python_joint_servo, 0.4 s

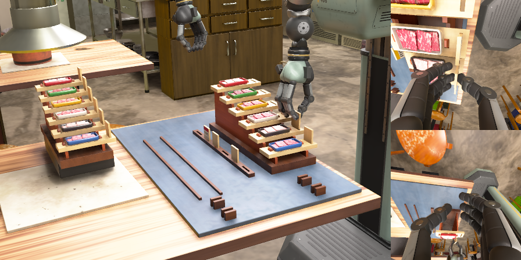R joints 129 71 -128 106 -81 25 -70, 449 -388 233, -6 25 -97, -97 -23 0, 15, tips 0 -17 145, 23 15 146, 0 15 146, -23 15 147. L joints 119 18 -131 136 -59 -6 -161, 371 154 128, 12 14 -98, -99 0 -12, 0, tips 0 10 145, 23 -16 147, 0 -7 146, -23 -16 147. Torso joints 691. Base. Camera 1160 1335 616, -35 -87 -35, -92 39 -5
right.servo_j([2.254, 1.236, -2.232, 1.859, -1.408, 0.443, -1.213])
right.gripper.move(0.015)
right.move_thumb(0.000, -0.017, 0.145)
right.move_index(0.023, 0.015, 0.146)
right.move_middle(0.000, 0.015, 0.146)
right.move_ring(-0.023, 0.015, 0.147)
left.servo_j([2.069, 0.313, -2.294, 2.379, -1.026, -0.103, -2.818])
left.gripper.move(0.000)
left.move_thumb(0.000, 0.010, 0.145)
left.move_index(0.023, -0.016, 0.147)
left.move_middle(0.000, -0.007, 0.146)
left.move_ring(-0.023, -0.016, 0.147)
torso.move(0.691)
base.move(0.000, 0.000, 0.000)

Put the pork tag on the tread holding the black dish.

right.move_middle(0.000, 0.016, 0.146)
left.servo_j([2.056, 0.309, -2.296, 2.374, -1.028, -0.114, -2.819])
left.move_thumb(0.000, 0.003, 0.142)
left.move_middle(0.000, 0.003, 0.141)
